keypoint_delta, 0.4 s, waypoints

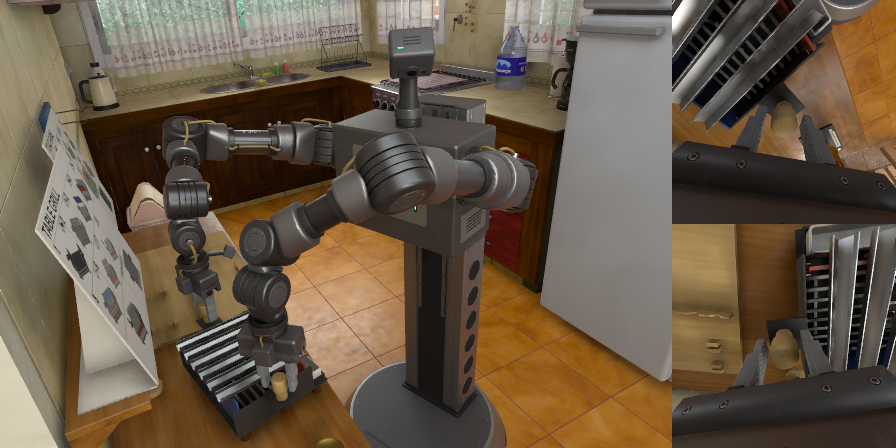R -360 665 898, 0 100 0, 72 0 -69, 43. L -158 650 650, 1 100 0, 96 -1 -27, 43. Base. Camera 785, -4 45 89, 100 8 0

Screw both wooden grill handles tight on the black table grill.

R504419509495499501499501505 L512441493501499504499499497 B500500500
